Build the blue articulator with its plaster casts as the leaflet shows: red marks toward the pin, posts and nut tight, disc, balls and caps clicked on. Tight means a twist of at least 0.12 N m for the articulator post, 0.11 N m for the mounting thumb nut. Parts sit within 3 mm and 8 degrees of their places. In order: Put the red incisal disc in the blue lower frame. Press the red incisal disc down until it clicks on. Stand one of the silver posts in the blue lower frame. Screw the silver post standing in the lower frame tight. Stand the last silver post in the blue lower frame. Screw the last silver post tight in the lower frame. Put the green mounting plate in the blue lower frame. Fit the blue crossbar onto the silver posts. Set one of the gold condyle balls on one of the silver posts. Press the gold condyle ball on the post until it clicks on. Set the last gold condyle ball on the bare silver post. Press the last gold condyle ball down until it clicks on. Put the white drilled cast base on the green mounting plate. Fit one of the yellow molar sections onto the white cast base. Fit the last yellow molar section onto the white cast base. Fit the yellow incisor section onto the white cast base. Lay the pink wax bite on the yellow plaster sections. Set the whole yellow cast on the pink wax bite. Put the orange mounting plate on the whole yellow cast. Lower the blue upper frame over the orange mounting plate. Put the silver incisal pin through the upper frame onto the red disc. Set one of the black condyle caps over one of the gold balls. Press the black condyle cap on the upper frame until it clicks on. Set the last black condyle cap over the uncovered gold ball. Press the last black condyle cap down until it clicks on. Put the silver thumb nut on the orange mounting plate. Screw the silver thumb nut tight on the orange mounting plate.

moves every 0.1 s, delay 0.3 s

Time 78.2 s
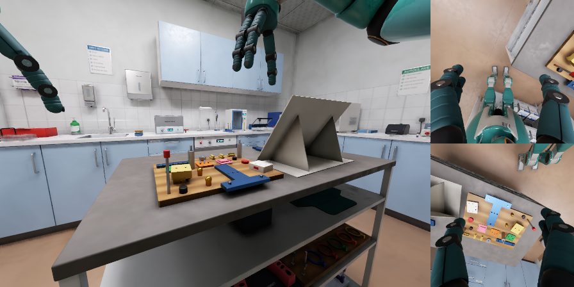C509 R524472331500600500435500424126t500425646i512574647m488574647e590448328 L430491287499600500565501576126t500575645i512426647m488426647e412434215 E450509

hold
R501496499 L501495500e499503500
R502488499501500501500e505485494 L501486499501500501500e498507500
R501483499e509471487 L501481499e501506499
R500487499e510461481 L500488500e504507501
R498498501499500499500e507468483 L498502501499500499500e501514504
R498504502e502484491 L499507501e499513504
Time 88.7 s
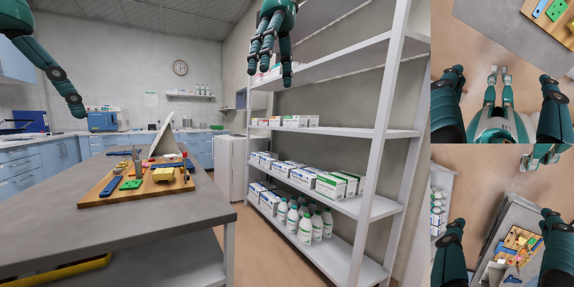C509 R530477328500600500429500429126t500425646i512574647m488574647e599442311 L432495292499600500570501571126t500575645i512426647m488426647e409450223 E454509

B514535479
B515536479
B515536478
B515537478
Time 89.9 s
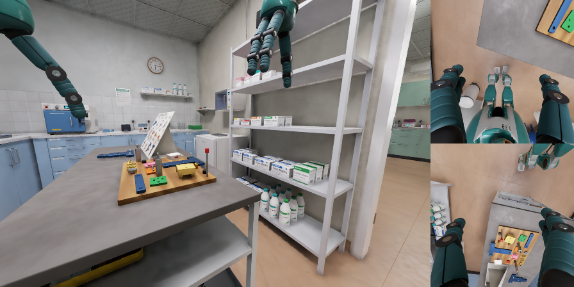C509 R531474329500600500429500430126t500425646i512574647m488574647e600439312 L433493294499600500571501571126t500575645i512426647m488426647e409447225 E454509

B517540476
B517539476
B517539476
B516540476
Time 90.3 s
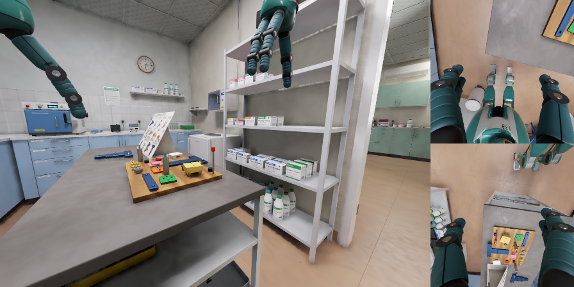C509 R531474323500600500429500430126t500425646i512574647m488574647e599439306 L433493288499600500571501571126t500575645i512426647m488426647e409447218 E454509

B516540477
B516540477
B517540476
B517540476
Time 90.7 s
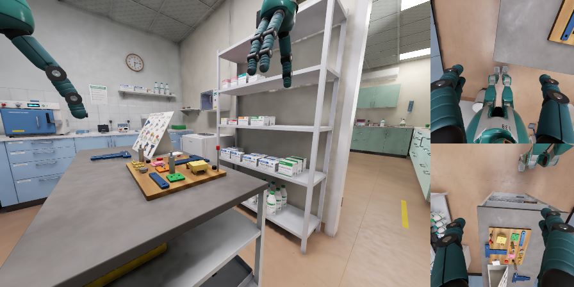C510 R536477329500600500428500430126t500425646i512574647m488574647e604441311 L438495294499600500571501570126t500575645i512426647m488426647e413450225 E454509

B516539477
B516539477
B516538477
B515538478
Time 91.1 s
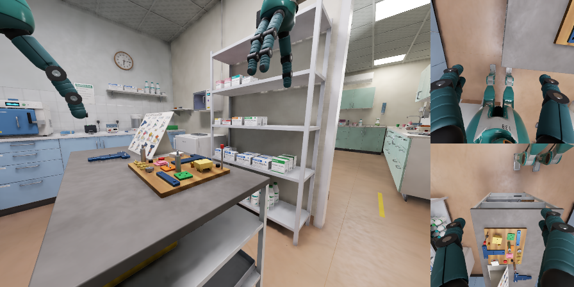C509 R532475328500600500429500430126t500425646i512574647m488574647e600440311 L434494292499600500571501571126t500575645i512426647m488426647e410449223 E454509

B515538478
B515537478
B515536478
B515536479
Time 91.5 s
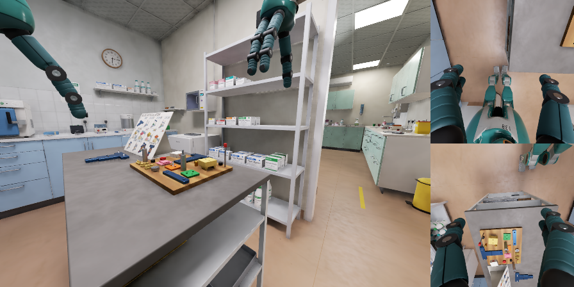C509 R530476329500600500429500430126t500425646i512574647m488574647e599441312 L432495294499600500571501571126t500575645i512426647m488426647e408449224 E454509

B515535479
B514535479
B514534480
B514533481
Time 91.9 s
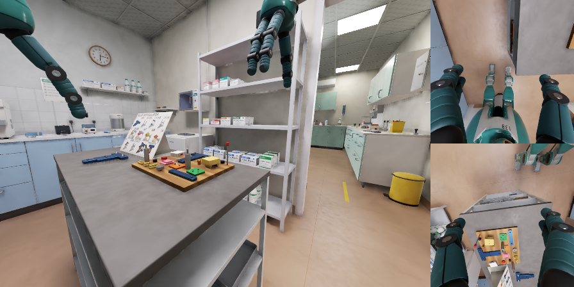C509 R530476332500600500430500429126t500425646i512574647m488574647e599441315 L433495296499600500570501572126t500575645i512426647m488426647e410449226 E454509

B513532481
B512531481
B512530482
B512530483
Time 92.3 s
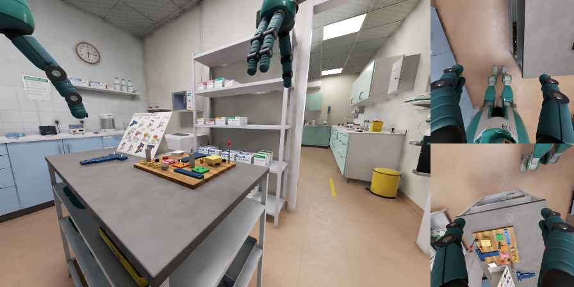C510 R527475328500600500431500428126t500425646i512574647m488574647e596440312 L430493290499600500569500572126t500575645i512426647m488426647e408448220 E454509

B512529483
B511527484
B511526484
B510525485
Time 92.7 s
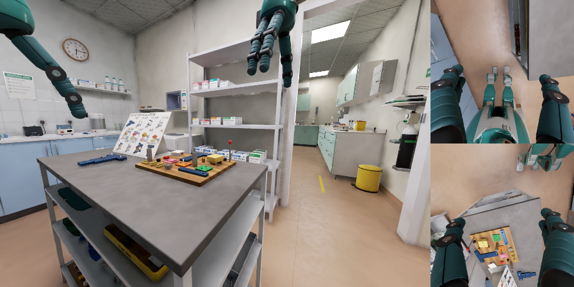C509 R530475330500600500430500429126t500425646i512574647m488574647e599440314 L432494293499600500569501572126t500575645i512426647m488426647e410449223 E454509

B510524486
B509523487
B509522487
B508521488
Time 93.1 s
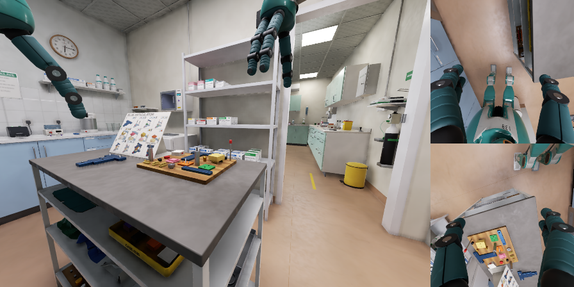C510 R529477329500600500430500429126t500425646i512574647m488574647e598442313 L432496292499600500570501572126t500575645i512426647m488426647e409450223 E454509

B508519488
B507518489
B507517490
B506515491
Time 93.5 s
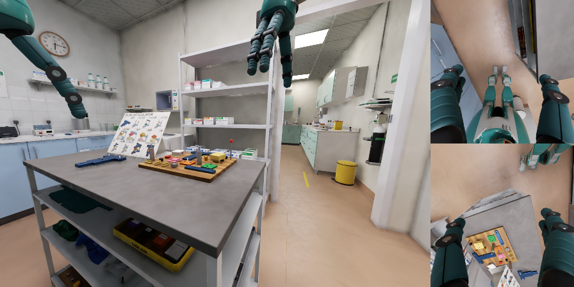C510 R530476329500600500429500430126t500425646i512574647m488574647e599441311 L432495293499600500570500571126t500575645i512426647m488426647e408449223 E454509

B505514492
B505513493
B505511493
B504510494
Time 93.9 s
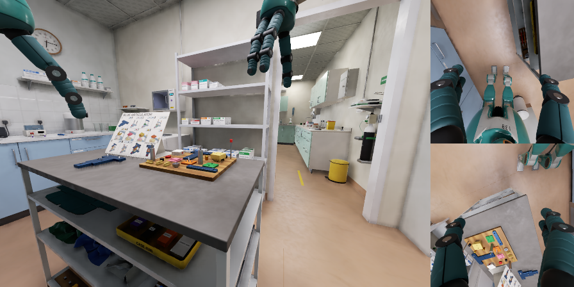C509 R531475329500600500430500429126t500425646i512574647m488574647e600440313 L434494293499600500570500571126t500575645i512426647m488426647e410448223 E454509

B503509495
B503507496
B502505497
B501504498
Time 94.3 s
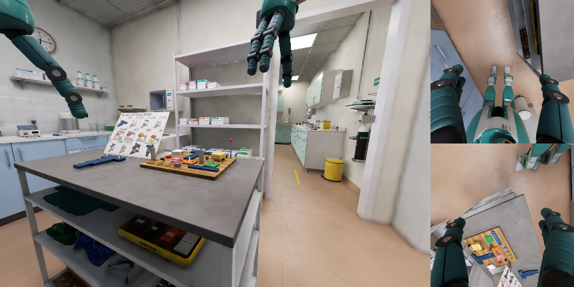C510 R528479329500600500428500430126t500425646i512574647m488574647e597444311 L430498294499600500571500570126t500575645i512426647m488426647e406452224 E454509

B501503498
hold
B502501499
B505503498
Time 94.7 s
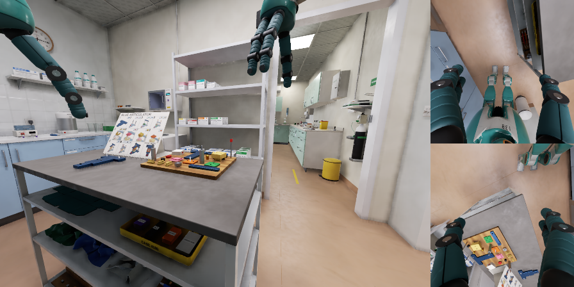C510 R529479329500600500429500430126t500425646i512574647m488574647e597444311 L431498294499600500571500570126t500575645i512426647m488426647e406452224 E454509

B510507495
B515510493
B519513490
B523516488
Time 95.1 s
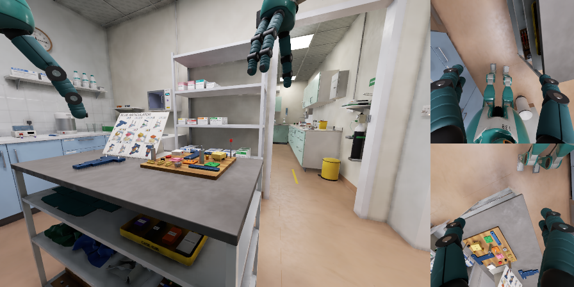C509 R531475330500600500430500429126t500425646i512574647m488574647e600440314 L434493293499600500570501572126t500575645i512426647m488426647e410448223 E454509

B528519486
B532522485
B535524483
B539526480
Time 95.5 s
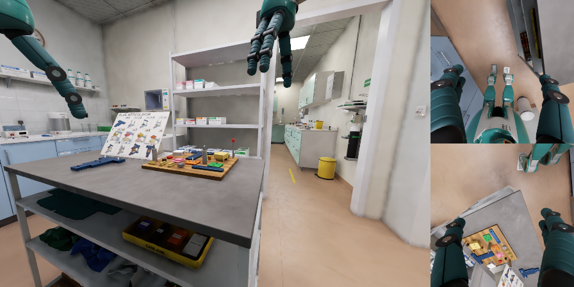C509 R530475330500600500430500429126t500425646i512574647m488574647e599440313 L433494293499600500570501572126t500575645i512426647m488426647e409448223 E454509

B542528479
B545530478
B548532476
B550533475
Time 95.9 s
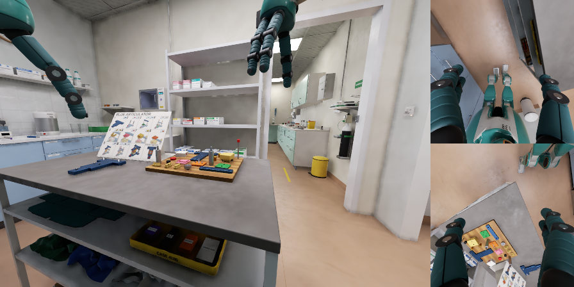C509 R531477331500600500429500430126t500425646i512574647m488574647e600442314 L433496296499600500571501571126t500575645i512426647m488426647e409451226 E454509

B552535474
B553536473
B554536473
B555536473
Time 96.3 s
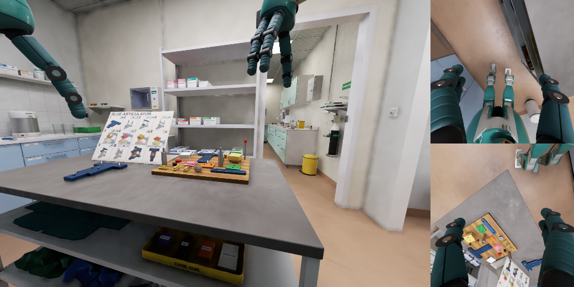C509 R532474332500600500430500429126t500425646i512574647m488574647e601439315 L434493295499600500570501571126t500575645i512426647m488426647e411447226 E454509

B556537472
B556537472
B555537473
B554536473
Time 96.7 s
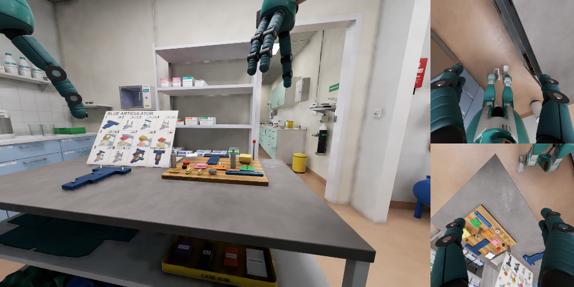C509 R529473332500600501429500430126t500425646i512574647m488574647e598438315 L431492297499600500571501571126t500575645i512426647m488426647e407446228 E454509

B553535473
B552534474
B550533476
B547532477
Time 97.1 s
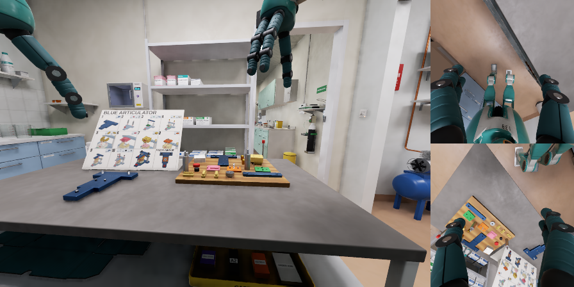C509 R531472332500600500429500430126t500425646i512574647m488574647e600438314 L433491296499600500571500571126t500575645i512426647m488426647e409446227 E454509

B545530478
B542528479
B538525480
B534523482
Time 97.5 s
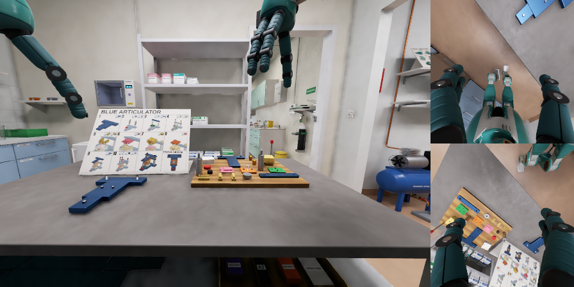C509 R530474329500600500429500429126t500425646i512574647m488574647e599439312 L432492293499600500570500571126t500575645i512426647m488426647e409447223 E454509

B531521485
B527519487
B522516489
B518512491
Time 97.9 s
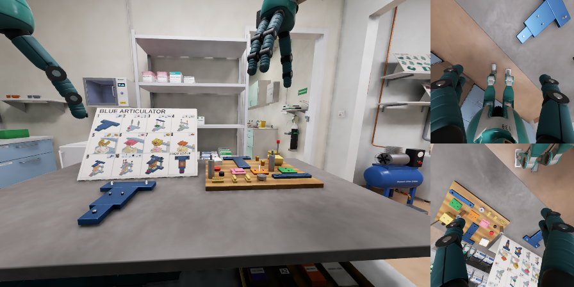C509 R531475331500600500429500430126t500425646i512574647m488574647e601440314 L434494296499600500571500571126t500575645i512426647m488426647e410448226 E454509

B514509493
B509506495
B504503498
hold
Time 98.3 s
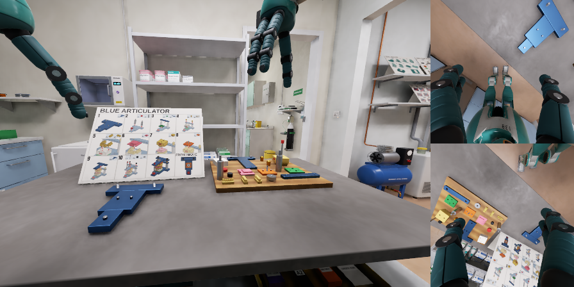C509 R534472330500600500429501429126t500425646i512574647m488574647e604437312 L437491294500600500570500571126t500575645i512426647m488426647e413445224 E454509

hold
hold
hold
hold
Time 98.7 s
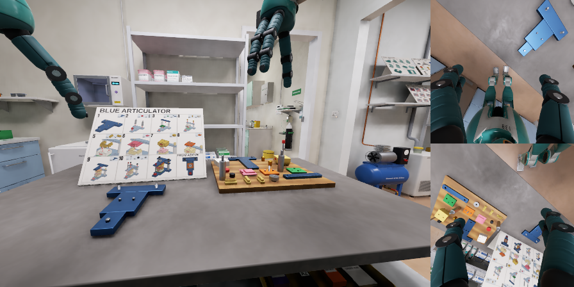C509 R531477330500600500430500429126t500425646i512574647m488574647e600442313 L433496294499600500570500571126t500575645i512426647m488426647e410450224 E454509

B502498500
B506491500
B511483500
B515477500
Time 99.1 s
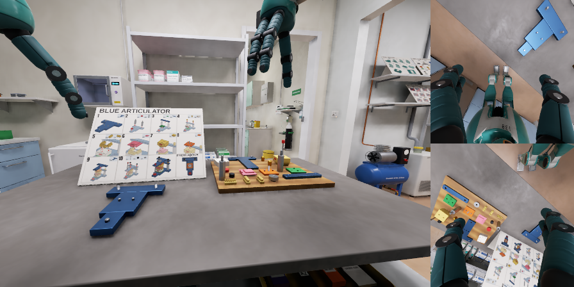C509 R531477330500600500429500429126t500425646i512574647m488574647e600442313 L433496294499600500570500571126t500575645i512426647m488426647e410450224 E454509

B519472500
B520470500
B519471500
B517475500
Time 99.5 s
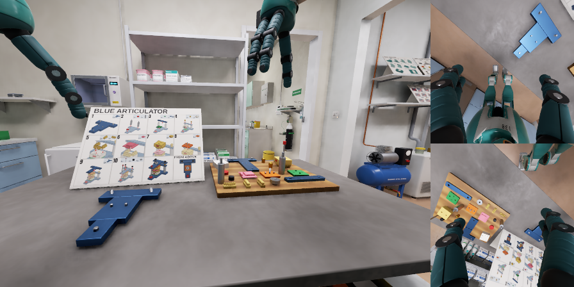C509 R529472329500600501430501429126t500425646i512574647m488574647e598437313 L431491292499600500569500572126t500575645i512426647m488426647e408445222 E454509

B513480500
B508488500
B503496500
hold
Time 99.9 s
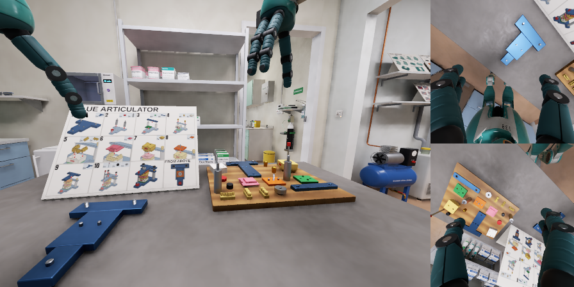C509 R532475330500600500430500428126t500425646i512574647m488574647e601440314 L435494293499600500569501572126t500575645i512426647m488426647e412448222 E454509

hold
hold
hold
hold
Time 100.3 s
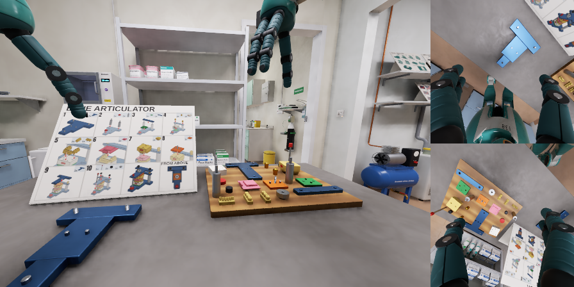C509 R532477330500600500430500428126t500425646i512574647m488574647e601441314 L435495292499600500569501572126t500575645i512426647m488426647e412450222 E454509

hold
hold
hold
R500501502
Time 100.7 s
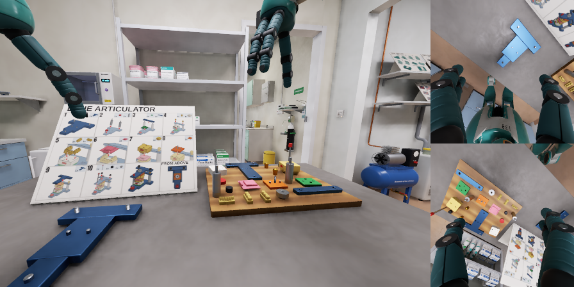C510 R531477330500600500430500429126t500425646i512574647m488574647e600441313 L434495293499600500570501572126t500575645i512426647m488426647e410450222 E454509

R499503504499500501500
R499504506499501502500e501506503
R499506508499501502500e501506503
R498508510499500502500e501507504
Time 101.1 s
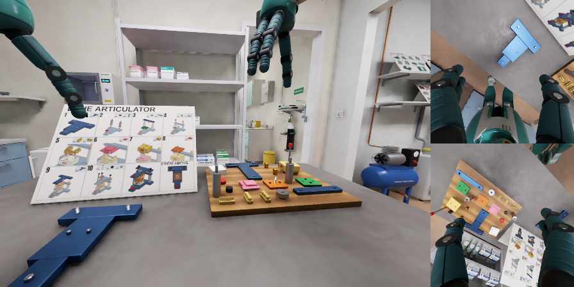C510 R531477330500600500430500429126t500425646i512574647m488574647e600441313 L434495293499600500570500572126t500575645i512426647m488426647e411450223 E454509

R497509511498500503500e500509505
R495511513498500504500e499510506
R494513514498500504500e498511507
R493516515497499503500e497513510
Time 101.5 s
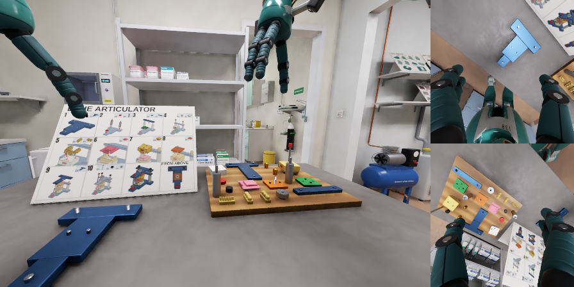C510 R530479333497600499430497429126t500425646i512574647m488574647e600444315 L434495293499600500570500572126t500575645i512426647m488426647e411450223 E454509

R491517515498499503500e495512510
R489518516498498503500e493511510
R488519515498498502500e492510510
R487521514499497502500e490508510
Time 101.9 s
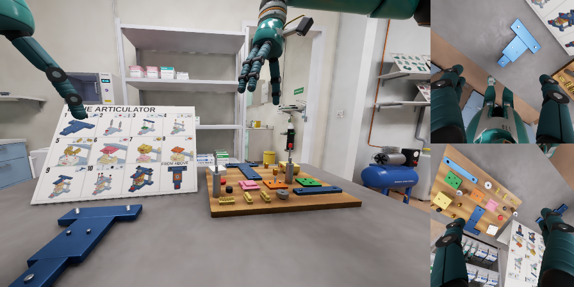C510 R528486339492600494430490429126t500425646i512574647m488574647e599449318 L434496293499600500570500572126t500575645i512426647m488426647e411450223 E454509

R486519514500497501500e489507510
R485521513500496500500e487508511
R484521512500495500500e485507511
R484519511501495500500e484503509
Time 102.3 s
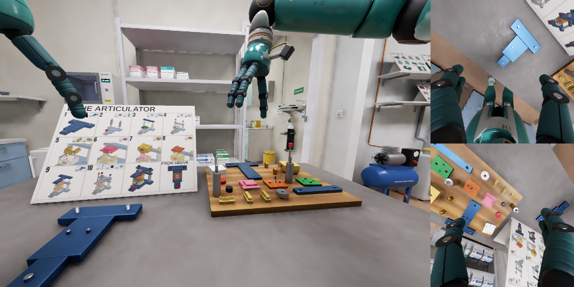C510 R522493346489599491433486427126t500425646i512574647m488574647e596454323 L434495293499600500570501572126t500575645i512426647m488426647e411449223 E454509

R484518510502495499500e484502510
R485516509503495498500e485500508
R487515508503495498500e484497507
R488513509503495498500e485497506
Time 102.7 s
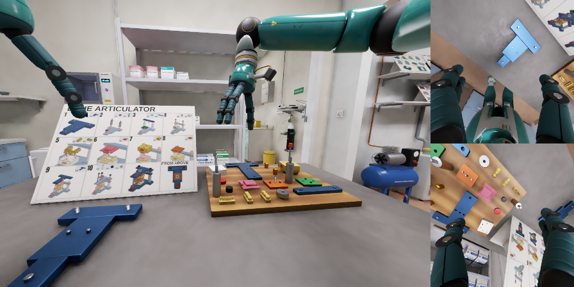C510 R515503351490599490438486422126t500425646i512574647m488574647e589457327 L434495293499600500570501572126t500575645i512426647m488426647e411450223 E454509

R490511508503496497500e486496505
R492509507503496497500e486494504
R493507507503496498500e489496503
R494505506504497498500e492497502
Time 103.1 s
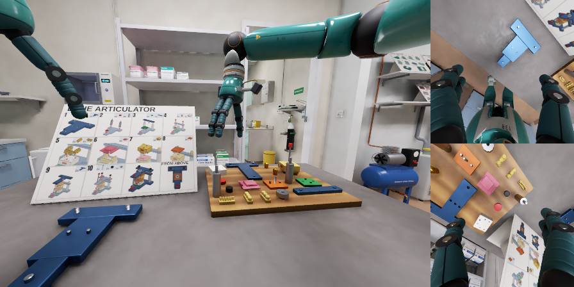C510 R509510355494600493445491417126t500425646i512574647m488574647e582456331 L434496293499600500570501572126t500575645i512426647m488426647e411450223 E454509

R496505505503497498500e492497502
R497503504502498498500e494496501
R498501503e495498501
R499500501e499499500
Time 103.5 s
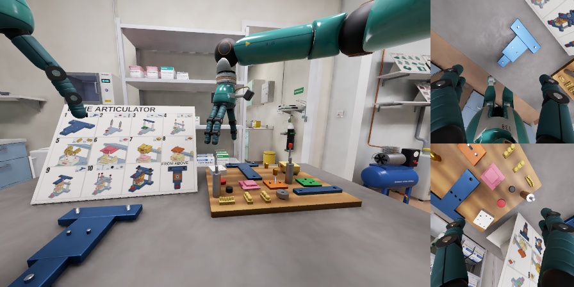C510 R506513358498600498449498414126t500425646i512574647m488574647e577455332 L434495293499600500570500572126t500575645i512426647m488426647e411450223 E454509

hold
hold
hold
R499500500501499500500t500502500i500498500m500498500 L495500489
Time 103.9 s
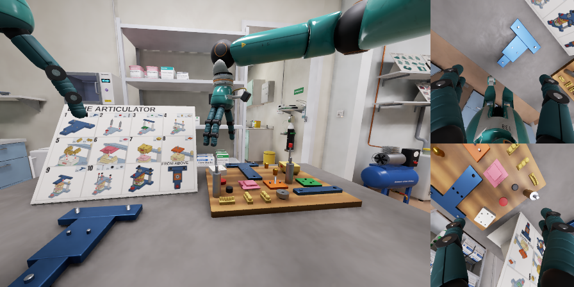C510 R505514360500600500450500413126t500425646i512574647m488574647e575453332 L434495293499600500570500572126t500575645i512426647m488426647e411450222 E454509

R500502500t500511500i500489500m500489500 L489500476
R499505499t500512500i500488500m500488500 L482499463
R500507499t500510499i500489499m500489499 L479500455
R500508500t500507499i500490499m500490499 L478500452
